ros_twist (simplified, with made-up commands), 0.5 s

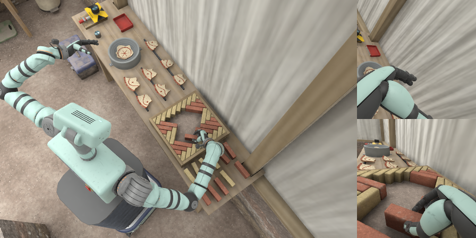R 480 -208 869, -30 54 -78, 88 48 0, 10, tips 13 24 104, 13 57 105, 6 37 53. L 377 332 1322, 56 -82 -10, -74 -55 38, 81, tips 13 10 103, 18 -89 104, 3 -89 105. Base. Camera 20 -487 2343, 30 26 -92, 65 -76 0

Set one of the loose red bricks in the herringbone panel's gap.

right_twist: {linear: {x: 0.000, y: -0.001, z: -0.002}, angular: {x: 0.00, y: 0.00, z: 0.00}}
right_gripper: {position: 0.013}
right_thumb: {thumb_x: -0.002, thumb_y: -0.016, thumb_z: 0.003}
right_index: {index_x: -0.003, index_y: 0.018, index_z: 0.003}
right_middle: {middle_x: 0.000, middle_y: 0.000, middle_z: 0.000}
left_twist: {linear: {x: 0.000, y: 0.000, z: 0.000}, angular: {x: 0.00, y: 0.00, z: 0.00}}
left_gripper: {position: 0.081}
left_thumb: {thumb_x: 0.000, thumb_y: 0.000, thumb_z: 0.000}
left_index: {index_x: 0.000, index_y: 0.000, index_z: 0.000}
left_middle: {middle_x: 0.000, middle_y: 0.000, middle_z: 0.000}
cmd_vel: {linear: {x: 0.000, y: 0.000}, angular: {z: 0.000}}
